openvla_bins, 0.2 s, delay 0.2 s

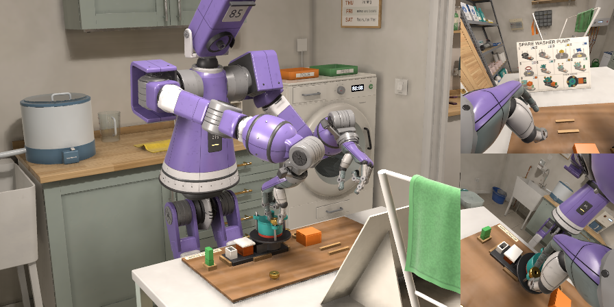R 118 172 1525, 3 97 24, -61 -17 77, 12, tips 15 27 124, 15 65 126, 6 43 74, -10 40 66. L 343 98 1641, -31 94 -11, -71 -16 69, 23, tips 15 -20 125, 15 -73 126, 7 -43 74, -10 -40 66. Base. Camera 665, -3 -97 -24

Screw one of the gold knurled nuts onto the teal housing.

128 129 128 129 188 145 0 128 129 127 128 127 128 128 128 127 128 128 127 128 128 128 128 128 128 61 128 128 128 128 128 128 128 128 128 128 128 128 128 128 128
